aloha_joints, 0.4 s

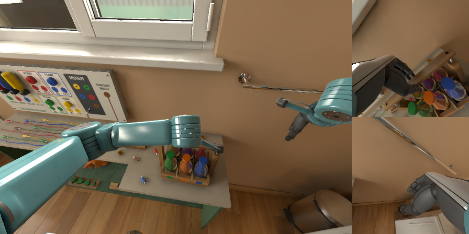R joints 103 64 -99 122 56 -92 97, 468 -336 291, 0 0 -100, 77 -64 0, 40, tips 15 20 124, 21 74 126, 4 74 125. L joints 65 14 -75 114 25 -106 79, 436 6 218, 4 3 -100, -100 1 -4, 19, tips 15 -28 124, 21 -61 126, 4 -62 126. Torso joints 379. Base. Camera 127 12 640, 72 10 -69, 14 -99 0
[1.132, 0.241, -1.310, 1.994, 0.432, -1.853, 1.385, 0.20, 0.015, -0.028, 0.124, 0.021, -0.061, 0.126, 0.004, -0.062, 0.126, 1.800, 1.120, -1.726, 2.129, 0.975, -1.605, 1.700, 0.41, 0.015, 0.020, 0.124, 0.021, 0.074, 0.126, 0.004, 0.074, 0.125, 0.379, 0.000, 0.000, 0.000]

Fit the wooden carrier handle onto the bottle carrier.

[1.137, 0.257, -1.316, 1.988, 0.457, -1.815, 1.382, 0.04, 0.017, -0.044, 0.120, 0.021, -0.049, 0.122, 0.004, -0.058, 0.124, 1.800, 1.120, -1.725, 2.129, 0.975, -1.605, 1.700, 0.42, 0.015, 0.019, 0.124, 0.021, 0.075, 0.125, 0.004, 0.075, 0.125, 0.379, 0.000, 0.000, 0.000]
